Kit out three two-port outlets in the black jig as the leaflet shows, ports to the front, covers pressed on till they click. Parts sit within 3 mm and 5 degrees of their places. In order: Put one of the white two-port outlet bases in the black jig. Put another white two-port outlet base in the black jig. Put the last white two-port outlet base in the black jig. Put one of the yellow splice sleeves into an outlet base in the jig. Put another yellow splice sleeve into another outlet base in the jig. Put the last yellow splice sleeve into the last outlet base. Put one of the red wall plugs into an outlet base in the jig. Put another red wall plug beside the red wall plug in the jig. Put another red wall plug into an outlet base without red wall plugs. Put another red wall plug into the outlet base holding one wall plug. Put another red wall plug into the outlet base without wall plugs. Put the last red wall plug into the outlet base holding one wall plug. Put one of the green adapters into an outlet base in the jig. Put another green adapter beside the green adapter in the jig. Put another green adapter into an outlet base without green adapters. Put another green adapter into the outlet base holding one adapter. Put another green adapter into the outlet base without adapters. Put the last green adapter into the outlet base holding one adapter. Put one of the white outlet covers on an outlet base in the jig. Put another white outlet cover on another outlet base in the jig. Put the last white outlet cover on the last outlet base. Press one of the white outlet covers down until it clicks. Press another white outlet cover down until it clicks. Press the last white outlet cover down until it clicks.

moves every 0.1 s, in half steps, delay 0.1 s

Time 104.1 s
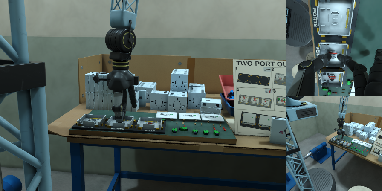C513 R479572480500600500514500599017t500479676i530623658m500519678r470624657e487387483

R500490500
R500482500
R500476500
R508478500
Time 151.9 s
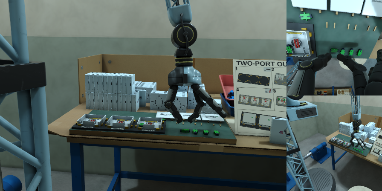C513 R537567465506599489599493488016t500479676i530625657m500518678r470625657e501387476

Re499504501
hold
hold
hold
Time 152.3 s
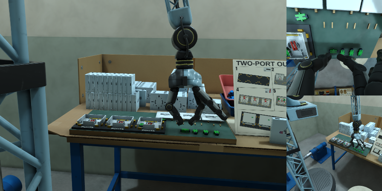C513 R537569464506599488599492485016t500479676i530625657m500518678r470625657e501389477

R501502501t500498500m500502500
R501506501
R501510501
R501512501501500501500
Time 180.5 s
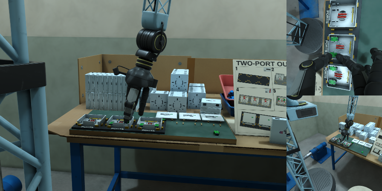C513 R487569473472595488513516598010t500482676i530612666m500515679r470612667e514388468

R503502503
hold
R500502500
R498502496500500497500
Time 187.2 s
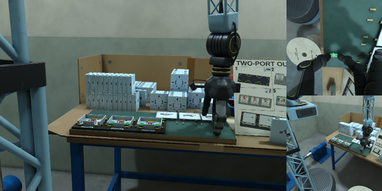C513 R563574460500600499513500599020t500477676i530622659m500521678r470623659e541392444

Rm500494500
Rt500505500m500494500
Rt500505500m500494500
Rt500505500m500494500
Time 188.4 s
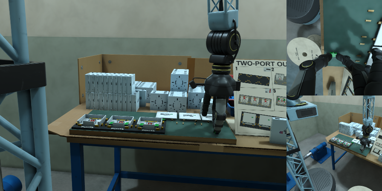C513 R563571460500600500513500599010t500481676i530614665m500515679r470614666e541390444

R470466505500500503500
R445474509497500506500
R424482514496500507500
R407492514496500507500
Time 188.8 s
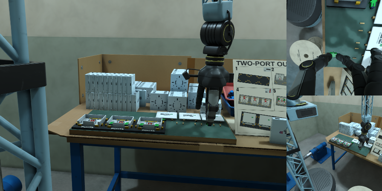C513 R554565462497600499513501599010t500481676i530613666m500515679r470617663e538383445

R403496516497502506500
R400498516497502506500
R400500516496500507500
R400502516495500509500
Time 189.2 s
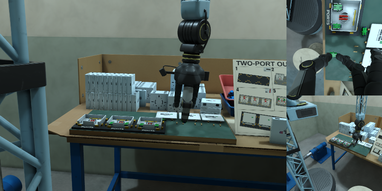C513 R533564465493600497514504599010t500481676i530613666m500515679r470618663e530380453

R400500516496500507500
R400500516497500509500
R399500517497500509500
R400500516496500507500
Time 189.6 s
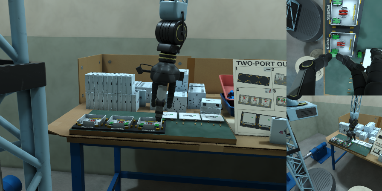C513 R511564469488599494513507599010t500481676i530613666m500515679r470618663e521380461

R399500514496500507500
R399500517497502509500
R400500516499500507500
R401500514497500506500
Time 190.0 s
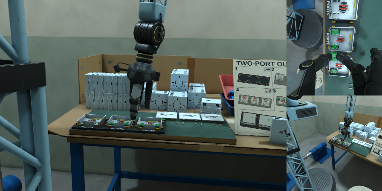C513 R490564472483598492514510599010t500481676i530613666m500515679r470618663e511381469

R400500516496500507500
R400498516497500509500
R400498516497502509500
R403500516499502507500
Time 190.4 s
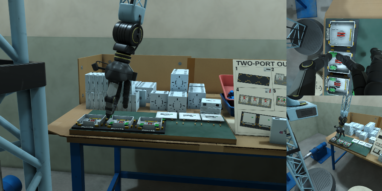C513 R468564476478597490513513598010t500481676i530613666m500515679r470618663e500382476

R406500516497500506500
R421504511497500506500
R439508509499500507500e468516517
R465512505e485518510
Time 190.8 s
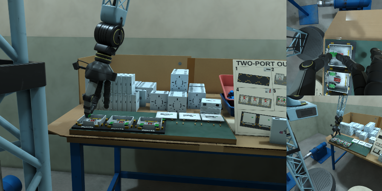C513 R449565479474596488513515598010t500481676i530613666m500515679r470618663e489384481

R482510505500500503500e499514504
R493506502
hold
hold
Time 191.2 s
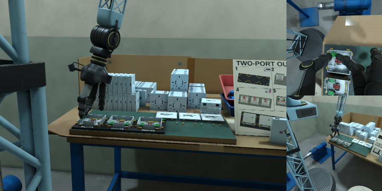C513 R445567479473595488513516598010t500481676i530613666m500515679r470618663e487387483

hold
hold
R503504500
R503510500
R501512499
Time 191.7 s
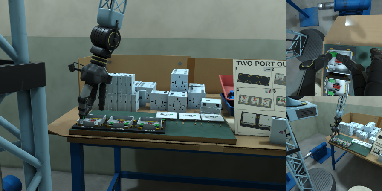C513 R446567479472595488513516598010t500481676i530613666m500515679r470618663e488387483

R500508497
R501504499
R503502500
R503502503
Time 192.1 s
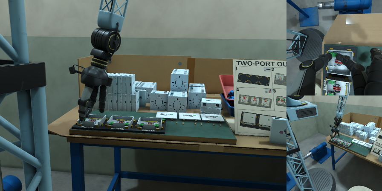C513 R446569479472595488513516598010t500481676i530613666m500515679r470618663e488389483

hold
R501502501
R501502499499500499500
R498502496498500496500
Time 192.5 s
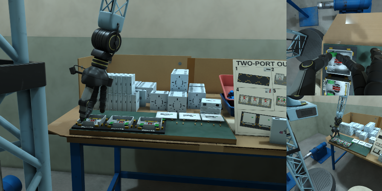C513 R446569479472595488513516598010t500481676i530613666m500515679r470618663e488390483

R496500499498500493500
R496500502498498490500
R496502502500498489500
R494502500498498487500
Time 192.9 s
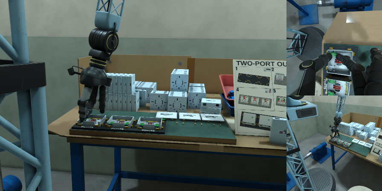C513 R446570479477596487513516598010t500481676i530613666m500515679r470618663e481389485

R493502499498498484500
R493504502498496482500
R492504500498496479500
R492502500497496477500
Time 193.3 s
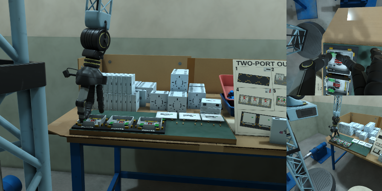C513 R445570479487598486513516598010t500481676i530613666m500515679r470618663e463387489

hold
R497502500500498494500
hold
hold
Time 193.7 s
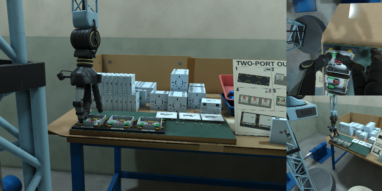C513 R444570480498599484513516598010t500482676i530613666m500515679r470618663e445386491

hold
hold
Ri500499500
Rt500502499i500501499m500496498
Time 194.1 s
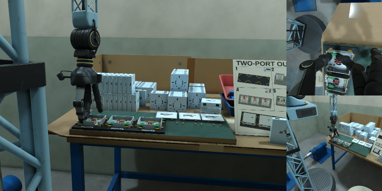C513 R444570480498599484513516598010t500482676i530613666m500515679r470618663e444386491

Rt500500499i500506496m500499499r500504497
Rt500498499i500511492m500502499r500505496
Rt500498500i500510492m500503500r500505495
Rt500498500m500504500r500505496
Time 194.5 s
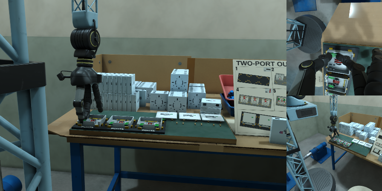C513 R444571480498599484513516598011t500481676i530619662m500515678r470620661e444386491

Rt500498500i500503497m500502500r500504496
R500496500t500497501i500504497
R499492499
R499486499i500503497r500505496
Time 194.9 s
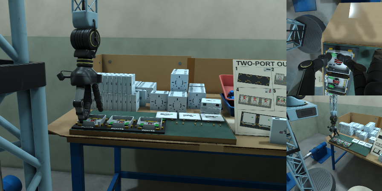C513 R444570480498599484513516598015t500480675i530622659m500518678r470621660e444386491

R501478499t500499500i500501499r500503497
R506476500500502500500r500503497
R510484501500506500500t500501500
R523492505501516499500
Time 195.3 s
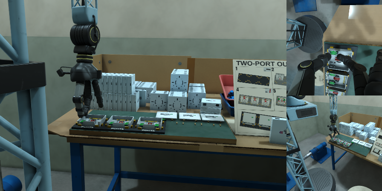C513 R445566479498599484513516598016t500478676i530625657m500518678r470624657e445382490

R540496507503526500500
R556498511503534500500
R568500512504538498500
R573500513504536498500
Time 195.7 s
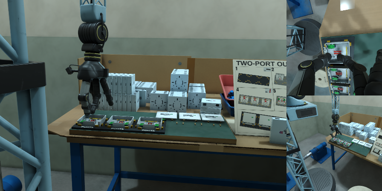C513 R452565481496599487531514594016t500479676i530625657m500518678r470625657e455381489

R574500515504536498500
R574500515504538498500
R573500513504538498500
R573500513503536497500
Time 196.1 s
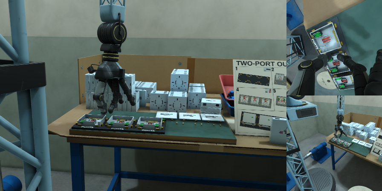C513 R468565484494599491556511582016t500479676i530625657m500518678r470625657e472381486

R574498515503536497500
R574498515503538497500
R575500513504538496500
R574500512504536496500
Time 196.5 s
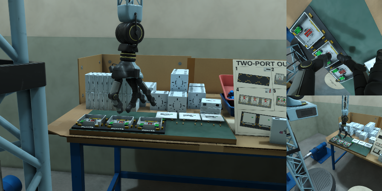C513 R484565487494600495577508563016t500479676i530625657m500518678r470625657e484381482

R573500513503536497500
R574500515503538497500
R574500515501538496500
R573500513501536496500
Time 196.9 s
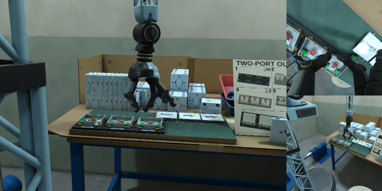C513 R500565490495600498592505540016t500479676i530625657m500518678r470625657e493381479

R568502515501536496500
R560508512503534494500
R546516510501530496500
R531518505500522497500
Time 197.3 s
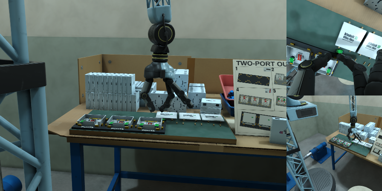C513 R515566493498600500599502513016t500479676i530625657m500518678r470625657e496384478

R514514502500510497500
R504508501
hold
hold
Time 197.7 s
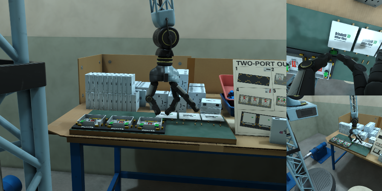C513 R519569494500600500600500503016t500479676i530625657m500518678r470625657e495387479

R500500500500502500500
R501502499t500498500m500502500
R501508499
R500510500
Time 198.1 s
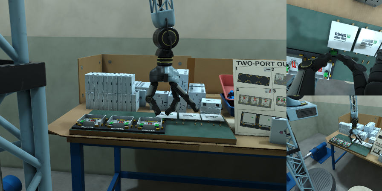C513 R519569494500600500600500502016t500479676i530625657m500518678r470625657e495388479

R501510501
R501510501
R500512500
R500512500
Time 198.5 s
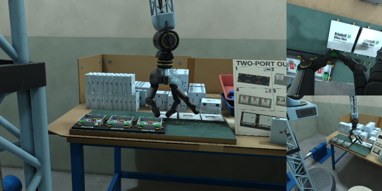C513 R519572494500600500600500502019t500478676i530625657m500520678r470625657e496390480

R500510500
R499506499
hold
R500500500
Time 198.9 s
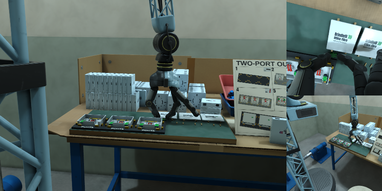C513 R519574494500600500600500502019t500478676i530625657m500520678r470625657e496392480

hold
hold
hold
Rt500502500m500499500
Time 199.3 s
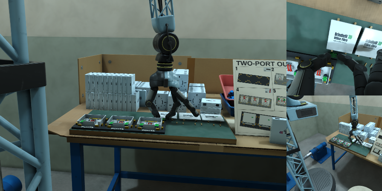C513 R519574494500600500600500502019t500477676i530625657m500520678r470625657e496392480

Rt500506500m500495500
hold
Rt500506500m500495500
Rt500506500m500499500
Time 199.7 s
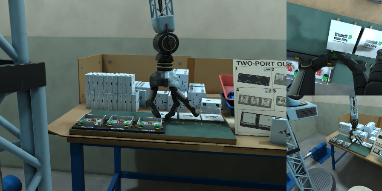C513 R519574494500600500600500502012t500481676i530625657m500517678r470625657e496392480

Rt500506500
Rt500502499m500497499r500499501
Rt500503498i500495504m500494498r500495504
Ri500493506r500493506
R501496499i500493506r500493506
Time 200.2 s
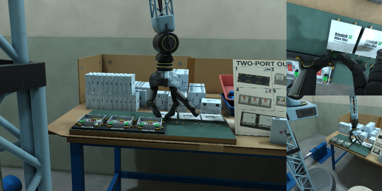C513 R519574494500600500600500502010t500484677i530624657m500517679r470624658e496392480

R500490500i500493506r500493505
R500480500i500494504r500494505
R496470499500496500500
R487464496501488501500
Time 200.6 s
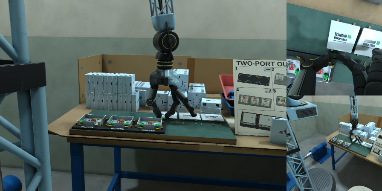C513 R519572494500600500600500502011t500483676i530615665m500517679r470615665e496390480

R476466494504478501500i500499501
R461476488506470505500r500501499
R451486484506464505500
R443494482504462507500
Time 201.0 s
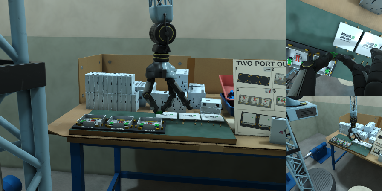C513 R514565492498600503598501517011t500483676i530613666m500517679r470613666e501382475

R440498482506462508500r500499500
R440500482506462508500
R441500481503462508500r500498501
R440500482503462508500
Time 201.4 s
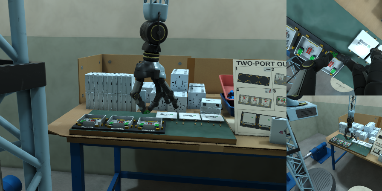C513 R501564489492600505589504545011t500483676i530612667m500517679r470613666e509380470

R436502483503462508500
R440500482503462508500
R441500481502462510500
R439500483502462510500
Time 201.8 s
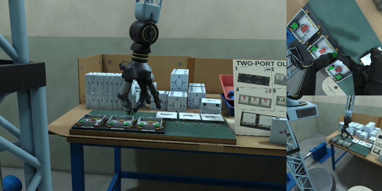C513 R488564485485599504572508569011t500483676i530612667m500517679r470612666e511381469

R439500483500462508500
R440500482500462508500
R439500483499462510500
R440500485499462510500
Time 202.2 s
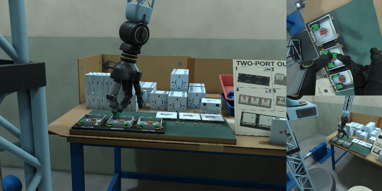C513 R474564481479598500548511587011t500483676i530612667m500517679r470612666e508383471

R443502485497464509500
R452506487497466509500
R464510491497470506500
R480510495499482504500
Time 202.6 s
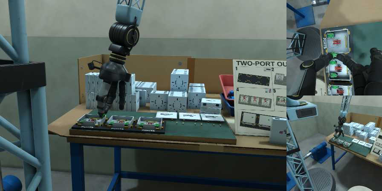C513 R462565478473596492522515596011t500483676i530612667m500517679r470612666e501385476

R491510497499492501500
R499506499
hold
hold
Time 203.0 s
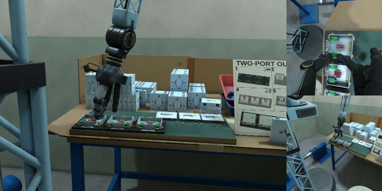C513 R460567477473595488513516598011t500483676i530612667m500517679r470612666e498387478

hold
R500502500
R499506499
R498510496501498501500
R498508496
